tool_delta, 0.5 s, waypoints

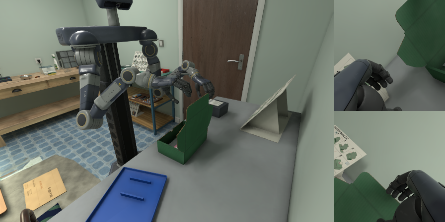R 55 245 626, 59 80 -11, 79 -60 -14, 50, tips 15 15 124, 21 79 125, 4 79 125, -13 80 122, -28 81 110. L 202 347 856, 18 94 -30, -46 35 82, 47, tips 15 -16 124, 21 -78 125, 4 -78 126, -12 -78 121, -27 -80 109. Base. Camera 1305, -2 44 90, 100 5 0

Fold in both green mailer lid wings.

R485529519497503497499t500499500i501500500m500500500r500500500l500500500 L500500500500500501501t500500500i500500500m500499500r500500500l500500500 B500500500
